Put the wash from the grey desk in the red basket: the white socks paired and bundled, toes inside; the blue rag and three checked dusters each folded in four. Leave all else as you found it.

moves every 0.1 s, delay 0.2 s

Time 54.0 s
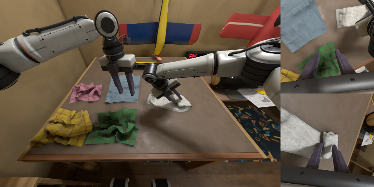C545 R553602339562578511577437513031e574524299 L484580329513599495594486468050e411528297 E500545

R496489499497499513504
R502494500497499514500
R506496501497498515504
R510497501497496516500
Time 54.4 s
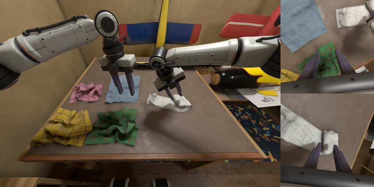C545 R551596338544589508588455516038e584519295 L484579329514599495594486468050e411528297 E500545

R512498502496495516503
R514499502496495516500
R515499502496494517504
R516499501495494516500
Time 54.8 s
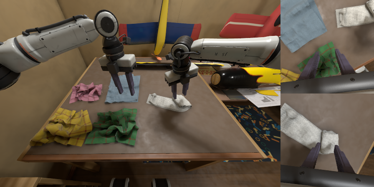C545 R557595339517598505595482525049e600521288 L484579329514599495594486468050e411528297 E500545

R516499501494494515504
R514499502495494514500
R513499502496495513504
R511500502496496510500
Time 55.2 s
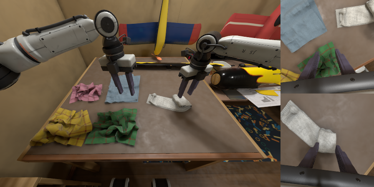C545 R563594340496600499594504534053e611526281 L484579329513599495594486468050e411528297 E500545

R508500501497497508500
R504500500498498504500
hold
R500500500500500500500
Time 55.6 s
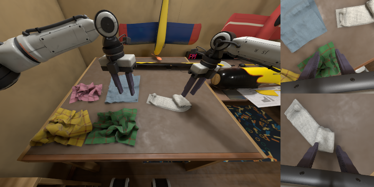C545 R566594340484599494591517538057e613528279 L484579329513599495594486468050e411528297 E500545

hold
R500502500500500500494
R500509501499498502500
R501516501498497505489
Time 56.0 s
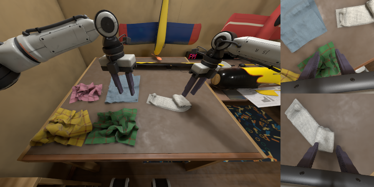C545 R566594340484598494591517538057e614528279 L484579329513599495594486468050e411528297 E500545

R502521501497497505500
R501523501498497504500
R500521501499498503500
R500518501
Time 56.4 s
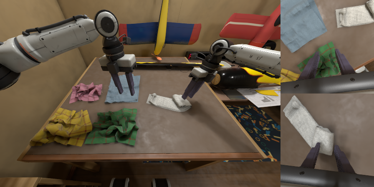C545 R567604341477597489587525541046e613533280 L484579329513599495594486468050e411528297 E500545

R500515500
R500512500500500500489
R499508499
R497503499500500499477
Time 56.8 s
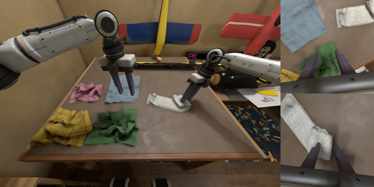C545 R567610341476596489587526542045e613536280 L484579329513599495594486468050e411528297 E500545

R495503498
R494503497500500500466
R496502497
R498503498500500500493
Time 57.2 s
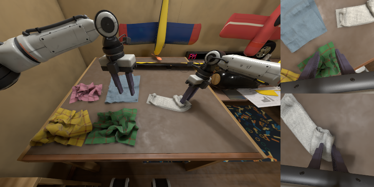C545 R565610340477597489587526542013e613536281 L484579329513599495594486468050e411528297 E500545

R498503498500500500493
hold
hold
hold
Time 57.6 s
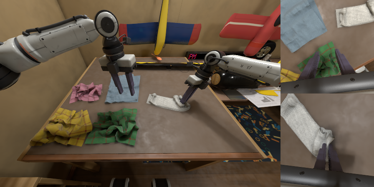C545 R564610340476597490587526542008e613536280 L484579329513599495594486468050e411528297 E500545

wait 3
R499498499501501496500e499491500 L495500500
R497492498503503491500 L489499499
R495486498505504488500 L484498499
R495482499506505486500 L481498499
R495482499506505485500 L479499499
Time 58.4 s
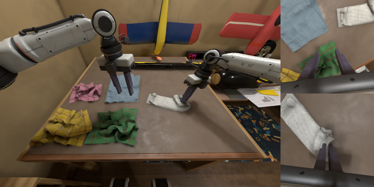C545 R563606339487599494591514539008e612531280 L480579329513599495594486468050e407528295 E500545

R495483499506506484500 L478498498e483497491
R494487499505507485500 L479498498
R493492500504507486500 L479498498
R492496500504508487500 L478499498
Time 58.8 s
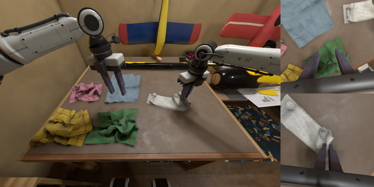C545 R560599339510599503595489531008e607524284 L470578328514599496594486468050e400528291 E500545

R490496500504509488500 L477498498
R489497499502510489500 L477498498
R488498500502511489500 L477499498
R487499500502511489500 L477499497
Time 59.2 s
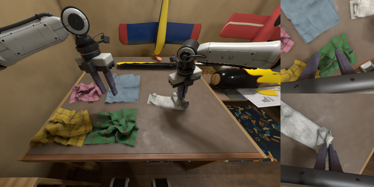C545 R557598339527596506594472519008e595521291 L461577328514599495594486468050e393529287 E500545

R487500500501511489500 L477499497500500500503
R487500500500511489500 L477499498
R486502500500511489500 L478500498500500501508
R485505500500512488500e456505509 L478500497
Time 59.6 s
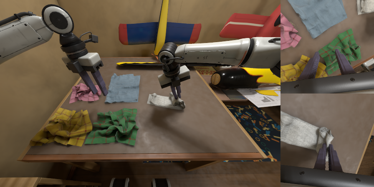C545 R551597339544590501590456503008e580521297 L451577326514599496594486468050e386530281 E500545

R485507500500513488500e450507508 L478500497500499500506
R485508501499513488500e450516505 L478500497500498500500
R485509501498512489500e450523502 L479500497500498500506
R487510501498510491500 L482500497
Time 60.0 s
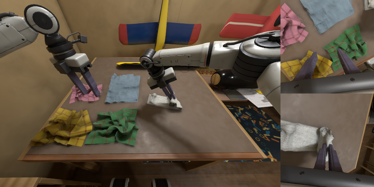C545 R545600339559580490579440487008e559526301 L441577325513599496594486469064e381531276 E500545

R490507501499507493500 L486500498500499500500
R495504501500504496500 L493500499
hold
hold
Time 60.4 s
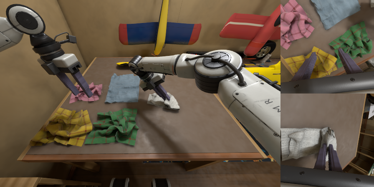C545 R539603339566572479568430479008e543535300 L434577324514599496595486471070e378532272 E500545

hold
hold
R500500500
hold
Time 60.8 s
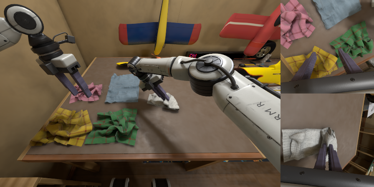C545 R539603339566572479569430478008e543535300 L434577324514599496595486471070e378532272 E500545

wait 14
R499500501501500501500
R497501501501500503500
R496501501501500503500
R496501502501500503504
hold
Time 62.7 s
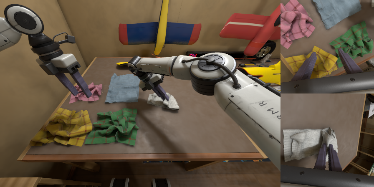C545 R538604339564574480570433478008e544534300 L434577324514599496595486471070e378532272 E500545

R499500501500501501510
R499500500
R499500500500500500509
hold
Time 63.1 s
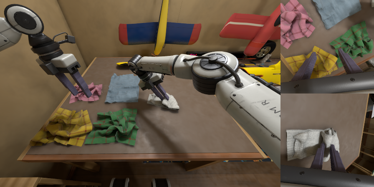C545 R537604340562576480572435477018e544533300 L434577324514599496595486471070e378532272 E500545

R499499500500500500503
R496493501501500503500
R493486502502500507503
R490480504504500512500
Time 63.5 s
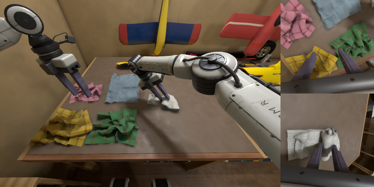C545 R536603340561577481573436477030e545532300 L434577324514599496595486471070e378531272 E500545

R486478506505500516506
R483486507505500517500
R480496508505500517506
R476501510505499517500
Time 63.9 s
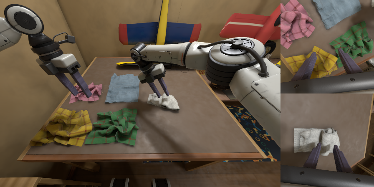C545 R530595343543589487585455473039e555523300 L434577324514599496595486471070e378532272 E500545

R475502511505499517507
R477502509504499515500
R481502508503499512500
R490501505502500507500
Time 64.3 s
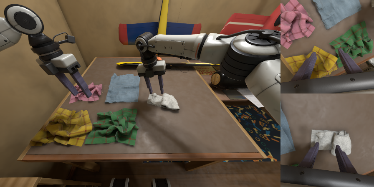C545 R520595347520598494594479472052e562523300 L434577324514599496595486471070e378532272 E500545

R497501501
hold
R500500500
R502500499500499501500
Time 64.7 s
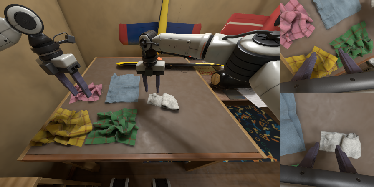C545 R517595348514599496595486471052e563523300 L434577324514599496595486471070e378532272 E500545

R512499496501498504500
R524497492502497508497
R533497489503496512500
R537497487503495514500
